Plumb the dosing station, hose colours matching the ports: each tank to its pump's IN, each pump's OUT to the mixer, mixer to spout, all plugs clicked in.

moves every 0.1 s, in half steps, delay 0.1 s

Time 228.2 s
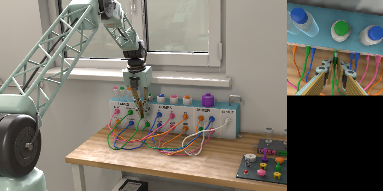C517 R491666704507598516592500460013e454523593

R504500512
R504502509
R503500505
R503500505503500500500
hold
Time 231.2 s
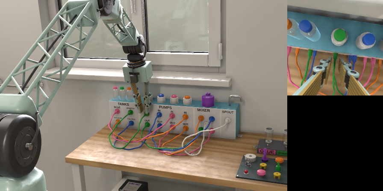C517 R491658704508598518592500460023e454520591

R475414440498500501500
R472420432498500501540
R470432430497500502540
R469444431494500502540
R476460446494500502535
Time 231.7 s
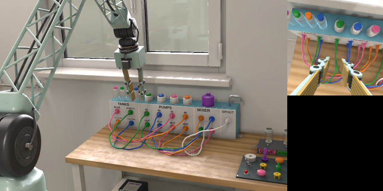C517 R483637687509598520592500460042e448493576

R482476461
R492492481
hold
R498502501
hold
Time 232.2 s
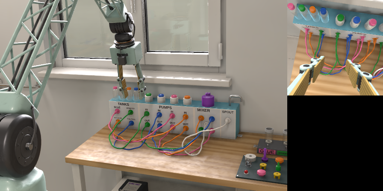C517 R480632680508598518592500460070e446484570

R500500500500500500500
hold
hold
hold
hold
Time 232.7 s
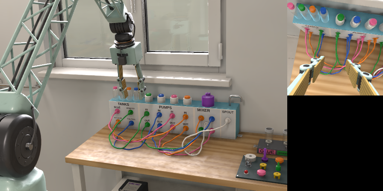C517 R480632680508598518592500460070e446485570

hold
hold
hold
hold
hold
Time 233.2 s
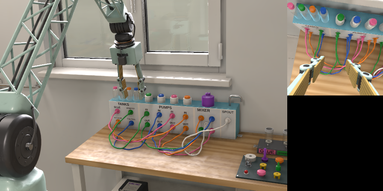C517 R480632680508598518592500460070e446485570

done
